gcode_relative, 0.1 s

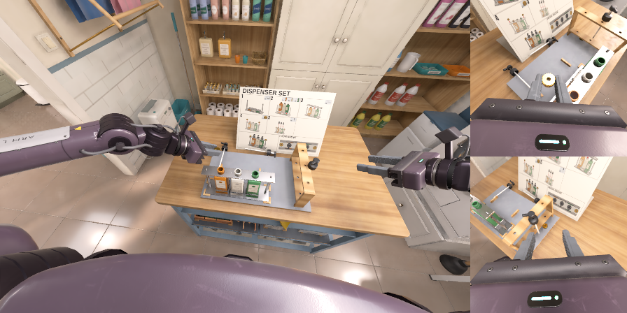R 448 -347 1133, 59 49 -65, 64 -77 0, 50. L 479 128 1085, 47 -60 -64, -79 -62 0, 22. Base. Camera 129 9 1513, 61 8 -79, 13 -99 0

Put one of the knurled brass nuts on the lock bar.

T1 G91 G1 X-0.2 Y0.4 Z0.2
T2 G91 G1 X-16.9 Y9.5 Z-1.9 A0.0 B-0.2 C0.6 S0.2
